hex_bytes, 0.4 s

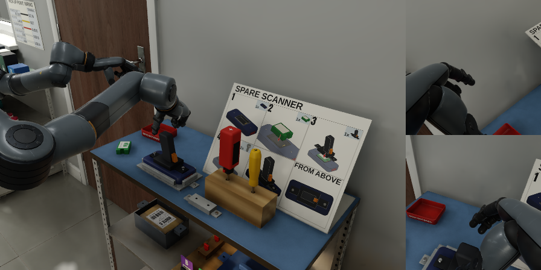R -109 444 915, -33 90 29, 67 0 75, 66, tips 17 5 123, 27 88 125, 6 88 125, -13 40 67. L -249 376 1097, 49 86 12, -72 48 -51, 71, tips 17 13 122, 29 -105 123, 6 -43 75, -13 -40 66. Base. Camera 610, 0 46 89, 100 0 0

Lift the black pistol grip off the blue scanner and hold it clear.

7D27FD85D8118148095C880183E8008027C68018007CB80080080080080080080080080080043F800800800800800800800800800800800800800800800
